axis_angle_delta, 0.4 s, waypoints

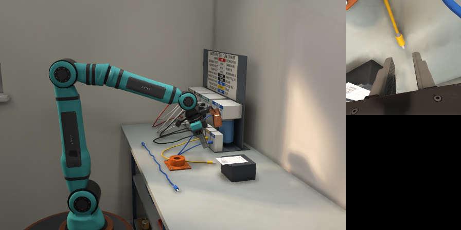R 608 -149 96, 35 -15 -93, 40 91 1, 29. Camera -33 -1621 623, 30 92 -24, 95 -31 0

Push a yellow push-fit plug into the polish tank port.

position: 1.6 -1.2 -7.9; rotation: -0.39 -0.88 0.26 13.5
